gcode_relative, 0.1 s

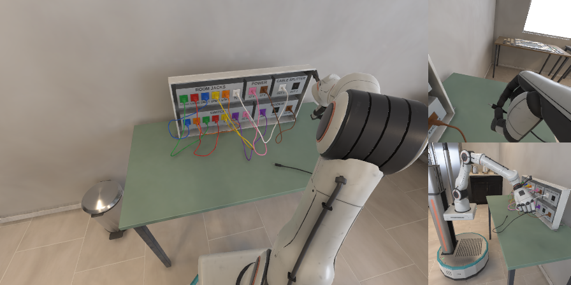R 654 -421 153, 44 -2 -90, -3 -100 0, 0, tips 26 53 155, 27 76 157, 9 64 89, -14 61 80, -31 59 72. Base. Camera 23 147 660, 71 -7 -70, -10 -100 0

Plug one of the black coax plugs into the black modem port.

G91 G1 X13.7 Y15.7 Z-4.6 A-0.1 B-0.1 C1.8 S0.5
